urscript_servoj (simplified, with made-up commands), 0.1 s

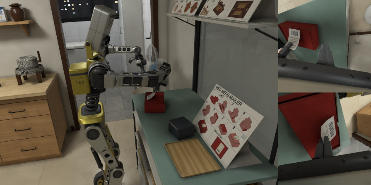R joints 81 1 -86 60 103 -85 -14, 448 81 129, -30 25 -92, -89 27 36, 0. L joints 107 80 -108 106 110 -71 -6, 417 325 191, 14 -38 -91, 50 82 -27, 0. Torso joints 462. Base. Camera 51 -1357 754, 17 90 -39, 98 -21 -6
right: servoj([1.4167, 0.0143, -1.5077, 1.0442, 1.8031, -1.4883, -0.2479])
right: rq_move(254)
left: servoj([1.8703, 1.3921, -1.8882, 1.8508, 1.9217, -1.2387, -0.1052])
left: rq_move(255)
set_torso([0.462])
set_base([0.000, 0.000, 0.0000])

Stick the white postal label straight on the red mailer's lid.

right: servoj([1.3921, -0.0066, -1.5136, 0.9677, 1.7863, -1.4810, -0.3074])
right: rq_move(255)
set_base([0.000, 0.000, -0.0003])
